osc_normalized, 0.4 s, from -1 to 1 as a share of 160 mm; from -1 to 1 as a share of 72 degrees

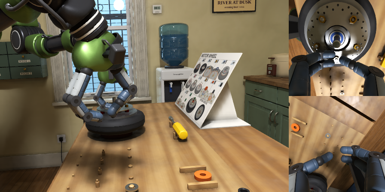R 444 -382 169, 0 0 -100, -85 -52 0, 16, tips 0 -17 130, 12 16 131, -12 16 131. L 446 -52 107, -1 0 -100, 100 -7 -1, 8, tips 0 13 129, 12 -12 130, -12 -12 131. Base. Camera 486 -800 284, 7 98 -18, 100 -8 -4

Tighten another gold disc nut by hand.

[0.000, 0.000, 0.000, 0.000, 0.000, 0.000, 0.74, 0.000, 0.000, 0.000, 0.000, 0.000, 0.000, 0.000, 0.000, 0.000, -0.006, 0.013, -0.003, 0.000, 0.001, 0.634, 0.85, 0.000, -0.009, -0.002, 0.000, 0.009, 0.004, 0.000, 0.008, 0.000, 0.000, 0.000, 0.000]
